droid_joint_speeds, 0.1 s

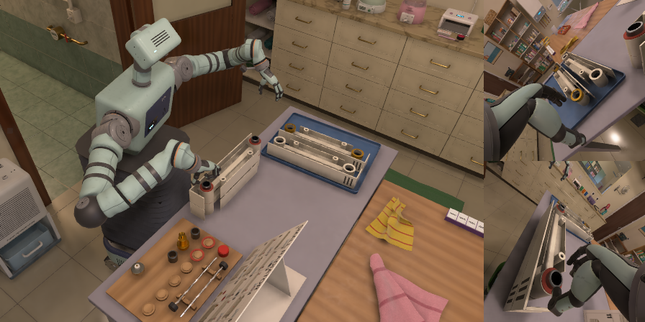R joints 48 82 -15 132 117 -84 35, 418 -209 990, 0 0 -100, 64 77 0, 31, tips 12 10 91, 13 69 91, 5 37 62. L joints 36 72 9 125 111 -116 70, 464 325 1014, 0 0 -100, -98 18 0, 66, tips 13 0 104, 18 -79 105, 3 -78 106. Torso joints 181. Base. Camera 821 -1034 1968, -23 68 -69, 93 36 4

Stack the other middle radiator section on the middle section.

[-0.87, 0.42, 0.78, -0.02, 0.05, 0.16, -0.02, 0.64, -0.001, 0.015, 0.003, 0.000, 0.000, 0.000, 0.000, 0.000, 0.000, 0.52, -0.04, -0.84, -0.09, -0.55, 0.04, 0.88, 0.18, 0.000, 0.000, 0.000, 0.000, 0.000, 0.000, 0.000, 0.000, 0.000, 0.021, 0.000, 0.000, 0.00]
